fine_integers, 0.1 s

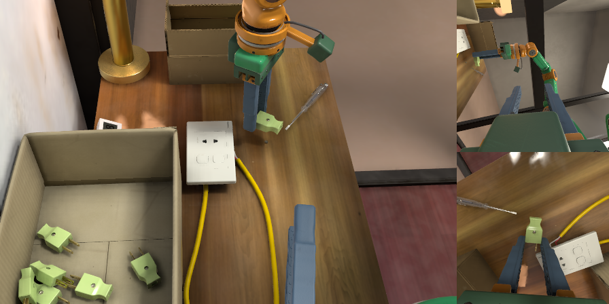R 344 -330 49, 1 0 -100, 50 86 1, 25. L 338 -16 218, -14 -97 19, 1 19 98, 39. Camera 423 257 642, -4 -66 -75, -100 5 1
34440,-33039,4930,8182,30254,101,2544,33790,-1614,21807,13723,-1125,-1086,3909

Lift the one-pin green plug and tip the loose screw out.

34453,-32961,6111,8219,30298,81,0,33823,-1636,21811,13732,-1121,-1081,3909
